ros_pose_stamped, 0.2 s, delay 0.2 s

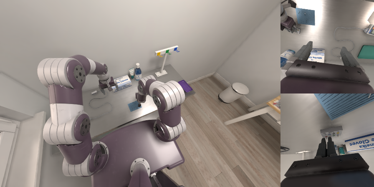R 489 -194 36, 65 -19 -74, 28 96 0, 8. L 463 57 253, 0 0 -100, 0 100 0, 94. Camera 8 -23 857, 50 -18 -85, -33 -94 0
right_pose: {position: {x: 0.4886, y: -0.1939, z: 0.0356}, orientation: {x: 0.131, y: 0.922, z: -0.051, w: 0.360}}
right_gripper: {position: 0.0083}
left_pose: {position: {x: 0.4627, y: 0.0570, z: 0.2529}, orientation: {x: 0.000, y: -1.000, z: -0.001, w: 0.001}}
left_gripper: {position: 0.0940}

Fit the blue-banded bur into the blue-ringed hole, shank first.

right_pose: {position: {x: 0.4890, y: -0.1939, z: 0.0436}, orientation: {x: 0.131, y: 0.923, z: -0.051, w: 0.359}}
right_gripper: {position: 0.0091}
left_pose: {position: {x: 0.4627, y: 0.0569, z: 0.2529}, orientation: {x: 0.000, y: -1.000, z: 0.000, w: 0.000}}
